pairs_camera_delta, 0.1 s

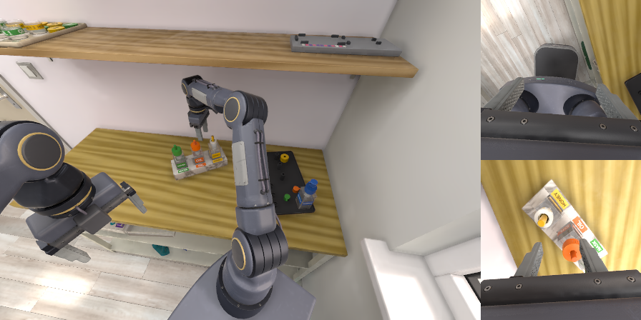R -174 -122 816, 0 68 73, -22 72 -66, 55. L -257 142 358, 0 68 74, 59 -59 55, 110. Base. Head -54 47. Camera 729, 0 -68 -74

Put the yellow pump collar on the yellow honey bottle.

R: position x=+46 y=-5 z=+14 rotation rx=+0.2 ry=-10.7 rz=-11.7 | L: position x=+0 y=+0 z=+0 rotation rx=+0.1 ry=+0.0 rz=+0.0 | base forward=+0 left=+0 turn_left=+0.0 | head pan=+0.1 tilt=+0.0
